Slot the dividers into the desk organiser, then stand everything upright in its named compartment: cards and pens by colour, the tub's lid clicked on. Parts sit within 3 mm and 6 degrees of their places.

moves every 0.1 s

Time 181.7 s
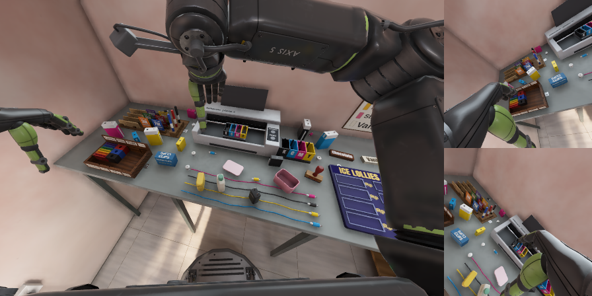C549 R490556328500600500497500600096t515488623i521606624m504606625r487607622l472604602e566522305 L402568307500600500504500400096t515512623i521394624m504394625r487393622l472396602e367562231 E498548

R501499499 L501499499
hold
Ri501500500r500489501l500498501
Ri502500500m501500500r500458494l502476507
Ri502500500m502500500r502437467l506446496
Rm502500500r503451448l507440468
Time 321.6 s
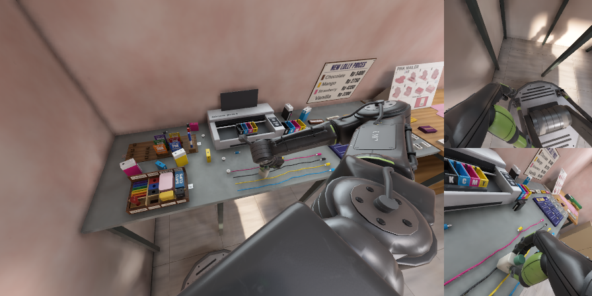C549 R550640343500600500578500563019t515530624i524564625m507565624r490541558l479540553e597558319 L448698221567574496553448433096t515512623i521394624m504394625r487393622l472396602e464613150 E467548

Rt501518494i498490497m499492497r500501498l500501498
Rt501516495
Rt501515495i499491497m500493497r499501499l500501499
R499496500t502516495i499490497m500492497r499501499
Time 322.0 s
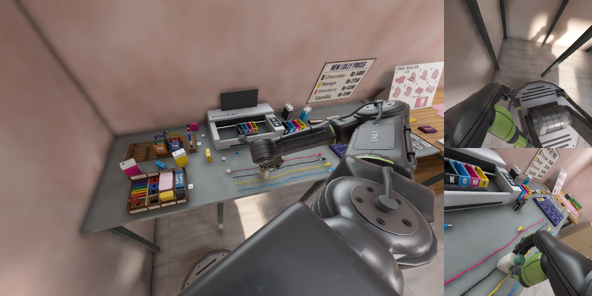C549 R550640343500600500578500563020t515529624i524564625m506565625r490542556l478541551e597558319 L448698221567574496553448433096t515512623i521394624m504394625r487393622l472396602e464613150 E467548

R498487500t502519494m500491497
R492479500500498499500t502521493i498489496r500501499
R480476499500495499500m499490496
R467477497499492498500e478492520
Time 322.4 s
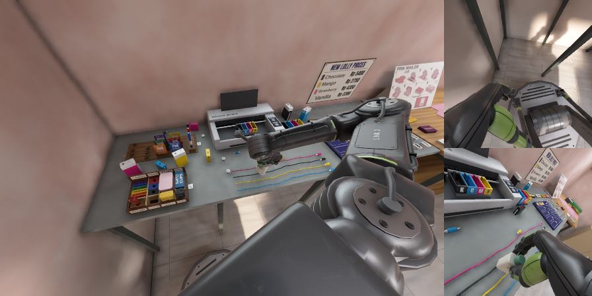C549 R544632342501600500575499566020t515530624i524564625m506565625r490543556l478542551e596557320 L447698221567574496553448433096t515512623i521394624m504394625r487393622l472396602e464613150 E467548

R457482496499490497500i498489497
R450487496499488497500t503523492i498488496
R447492495499487497500m500489496
R446493495499487497500
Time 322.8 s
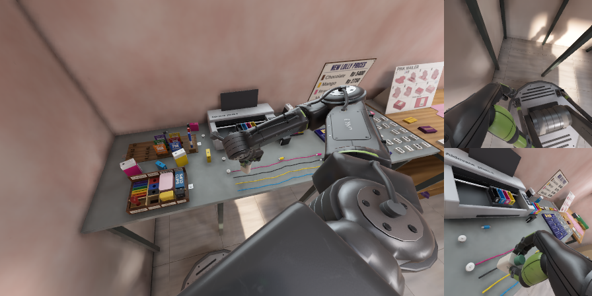C549 R524627341506600499562497579019t515530624i523564625m506564625r490543556l478542551e578555332 L448698221567574496553448433096t515512623i521394624m504394625r487393622l472396602e464613150 E467548

R446493494499487497500m500490496e445497521
R446493492499487497500e445494517
R446493491499486497500t502522493i499488497e443492511
R447492489499486497500e445486507
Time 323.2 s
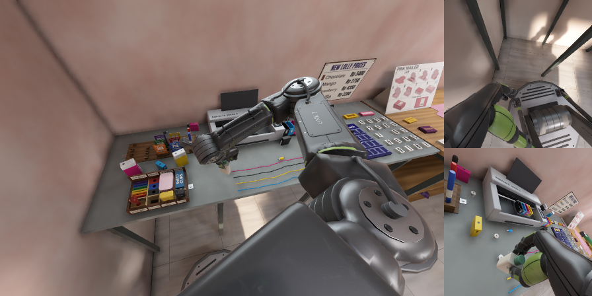C549 R504625338510599499547496588019t515530624i523564625m507564625r490543556l478542551e554553339 L448698221567574496553448433096t515512623i521394624m504394625r487393622l472396602e464613150 E467548

R448493487499487498500t502521493i499489496m499491496e447493502
R448493486499487498500t502519494i498490497m499492497
R449493485498487497500t502516495i498492497m499493497
R449492483498487497500
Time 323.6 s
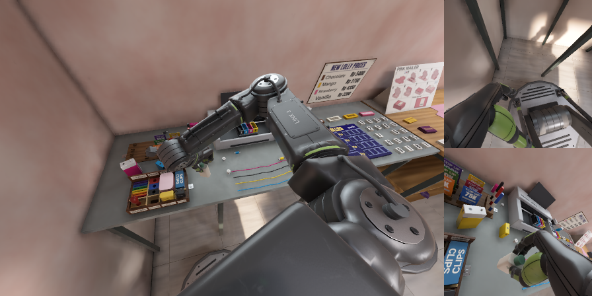C549 R479621332515599500526496596020t515529624i523564625m506565625r490543556l478542551e532551339 L448698221567574496553448433096t515512623i521394624m504394625r487393622l472396602e464613150 E467548

R450493481499486497500
R452493480499486498500t502519494i499490497m500492497e457496487
R455493480499488498500t502522493i499488497m500490497e458495484
R461493482499490498500i499488496m500490496
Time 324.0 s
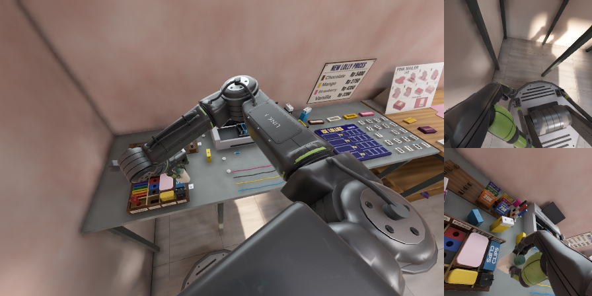C549 R458619323520598501508497600020t515530624i524564625m506565625r490543556l478542551e513550333 L448698221567574496553448433096t515512623i521394624m504394625r487393622l472396602e465613150 E467548

R472495486500492499500t502521493
R479497489500493500500t501519494i498489497m499491496
R478497488499493499500t501518494i498490497m499492497
R472497485499492499500i499491497
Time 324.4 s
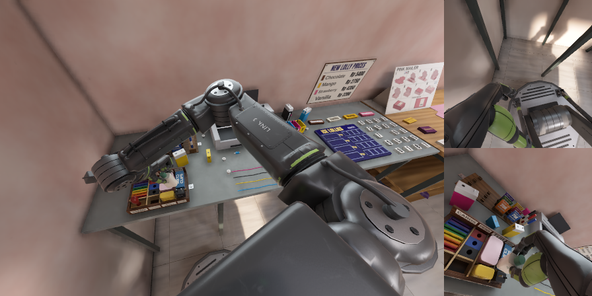C549 R447618318522598503496498600020t515530624i523564625m506565625r490543556l478542551e503550328 L448698221567574496553448433096t515512623i521394624m504394625r487393622l472396602e464613150 E467548

R464499481499490498500t502517495
R461504479499489498500e470516479
R463511480500490499500e475529479
R472516485500492499500e482533482
